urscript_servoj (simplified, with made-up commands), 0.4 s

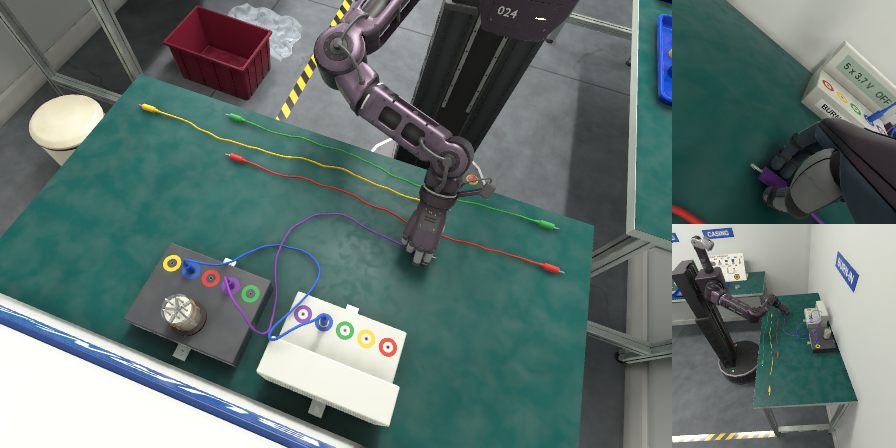R joints 62 34 -83 99 30 -73 83, 547 -77 16, 1 7 -100, 99 -16 0, 17, tips 13 24 105, 20 54 105, 6 54 105, -8 33 56, -18 33 50. Torso joints 639. Base. Camera 877 -216 713, -44 -5 -90, -23 97 6
servoj([1.0899, 0.5876, -1.4503, 1.7292, 0.5259, -1.2812, 1.4430])
rq_move(201)
set_thumb([0.013, 0.024, 0.105])
set_index([0.020, 0.054, 0.105])
set_middle([0.006, 0.054, 0.105])
set_ring([-0.008, 0.033, 0.056])
set_little([-0.018, 0.033, 0.050])
set_torso([0.639])
set_base([0.000, 0.000, 0.0000])

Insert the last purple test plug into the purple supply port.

servoj([1.0776, 0.5806, -1.4530, 1.7097, 0.5131, -1.2650, 1.4429])
set_ring([-0.008, 0.034, 0.055])
set_little([-0.017, 0.033, 0.050])
set_base([0.000, 0.000, 0.0001])
